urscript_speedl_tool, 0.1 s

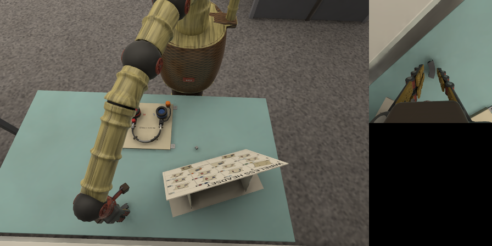R -240 836 44, 0 100 0, -78 0 63, 37. Base. Camera 887, 2 88 47, 100 -2 0

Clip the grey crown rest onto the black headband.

speedl(in_tool([-0.010, 0.016, 0.073, -0.08, 0.03, -0.09]), a=5)
rq_move(183)
set_base([0.000, 0.000, 0.00])
